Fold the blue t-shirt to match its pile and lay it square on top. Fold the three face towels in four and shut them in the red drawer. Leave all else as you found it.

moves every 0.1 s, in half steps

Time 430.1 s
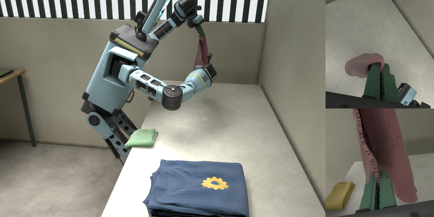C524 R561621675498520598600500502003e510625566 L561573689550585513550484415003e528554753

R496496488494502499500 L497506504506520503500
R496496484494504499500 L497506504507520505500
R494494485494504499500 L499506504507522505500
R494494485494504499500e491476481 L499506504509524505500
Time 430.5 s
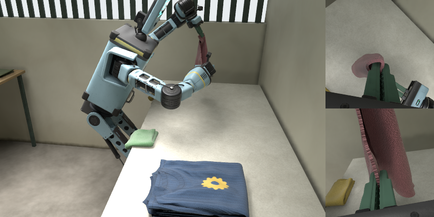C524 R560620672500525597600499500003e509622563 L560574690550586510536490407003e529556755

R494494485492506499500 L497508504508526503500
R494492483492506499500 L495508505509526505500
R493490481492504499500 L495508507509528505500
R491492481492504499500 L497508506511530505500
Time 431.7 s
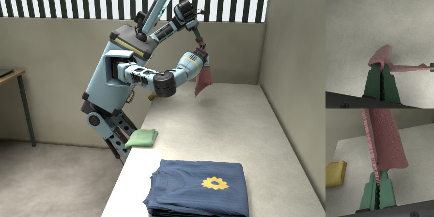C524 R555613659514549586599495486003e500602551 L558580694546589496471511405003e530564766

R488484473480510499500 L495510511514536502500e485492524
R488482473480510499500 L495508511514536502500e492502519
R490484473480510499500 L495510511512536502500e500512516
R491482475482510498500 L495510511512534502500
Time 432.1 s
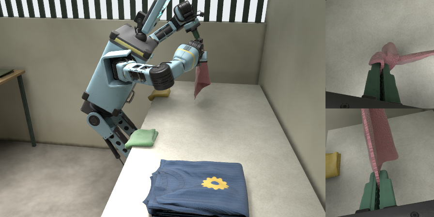C524 R552609653522562575597491479003e497593550 L556583696542590491443519420003e529564771

R491484475482510500500 L496512513514532502500
R489484477480508499500 L496510513514532500500
R489484477477504497500 L498508512512532500500
R491486479475502497500 L498508512512530498500
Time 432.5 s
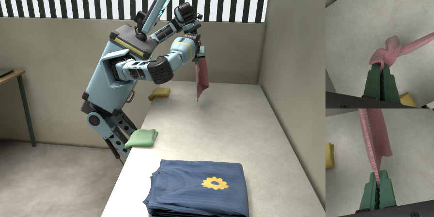C524 R550605649527572564596486476003e496586550 L555585697539591487424524440003e530568773

R491486479475502497500 L498508512512530496500
R491486479477502497500 L498508512512528496500
R489486481477502497500 L498508512510526499500
R491486481477500497500 L498508512510526499500
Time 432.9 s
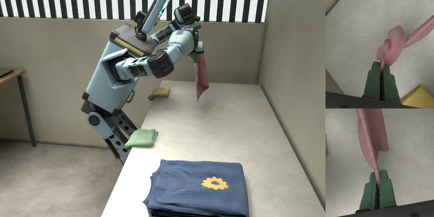C524 R548602645529581551595480477003e496580553 L554587699537591484413529460003e530571776

R492484487479500497500 L497508508508526499500
R492486489481500496500e495468511 L497508506508524499500
R492486489481500496500 L497508506508522497500e495504511
R492486489483500496500 L497508506508522497500
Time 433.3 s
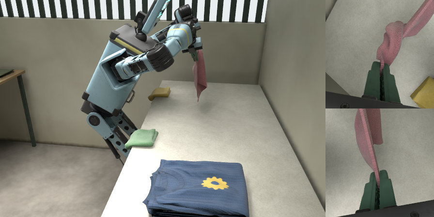C524 R547599643532587539595474481003e496573555 L553589700536592481408532478003e530573778

R493486491484500498500 L497508506506520499500
R493488491486500498500 L499508506506518499500
R495488491486500498500 L499508506508518499500
R495490491486500498500 L497506506508516499500
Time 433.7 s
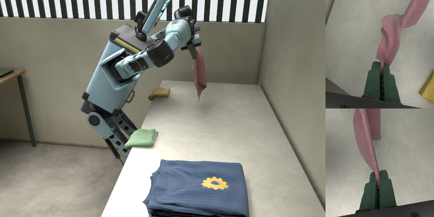C524 R545597642533589530594471483003e496569558 L553591700534592479406533492003e530575780

R495490493488500498500 L497506506506514499500
R495490493488500498500 L499506506506514499500
R495488493488500498500 L499506508506514499500
R495490493488500498500 L499506508506514499500
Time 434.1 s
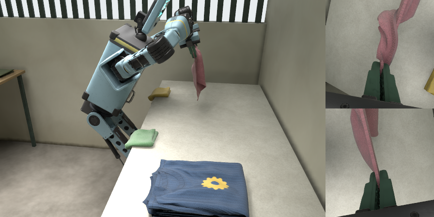C524 R544594640535591521593467486003e496565560 L552592701532592478406534506003e530576780

R497490492490500499500e505496507 L499506508506512499500
L501504506506506499500
R499498494
hold
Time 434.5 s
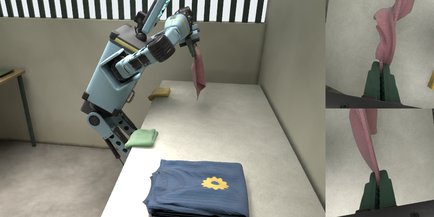C524 R544593640535592517593466488003e497565562 L552592701531592477407534512003e530577781

hold
hold
hold
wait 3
R500498500 L499502496
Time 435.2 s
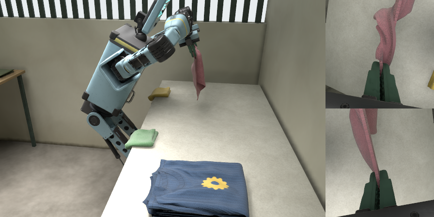C524 R544593640535592517593466488003e497565562 L552592701531592477407534512003e530577781

R501498506 L498502482
R501498508 L497502476
R501500510500500498500 L497500474
R501500508 L498500484
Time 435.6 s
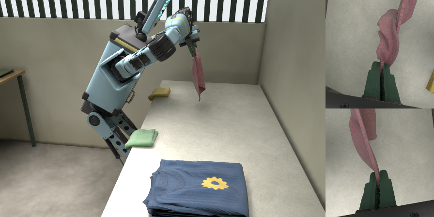C524 R544593642536592516593466487003e498564563 L551593696531593479407534512003e532576776

L499500494
hold
hold
hold
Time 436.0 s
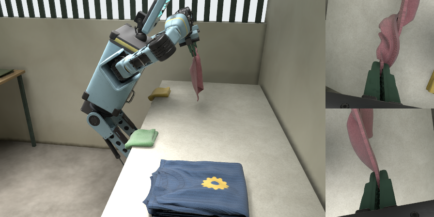C524 R544593642536592516593466488003e498564563 L551593695531593479407534512003e532575776

hold
hold
hold
hold
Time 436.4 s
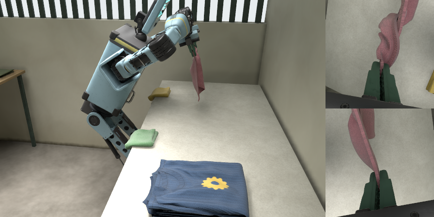C524 R544593642536592516593466488003e498564563 L551593695531593479407534512003e532575776

hold
hold
hold
hold
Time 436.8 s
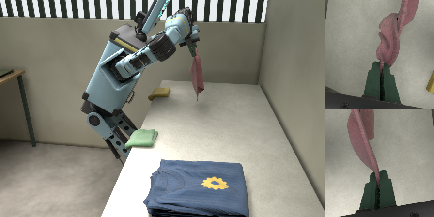C524 R544593642536592516593466488003e498564563 L551593695531593479407534512003e532575776

R504490499496500501500 L504502497494502503500
R508480499494502499500 L507506493489504506500
R512472500492504497500 L509512491485506508500
R514468500490504497500 L508514487483508508500e498522518
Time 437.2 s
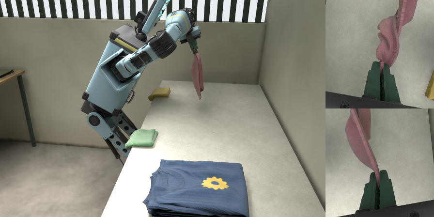C524 R546589642537592512593465488003e499562566 L552594694527592471406532512003e532579777

R516466498488504498500 L510516485477508511500
R518464498486506498500 L510520481474508514500
R518466498486506500500 L509526477472508516500
R516470498486506500500 L511528474472508516500
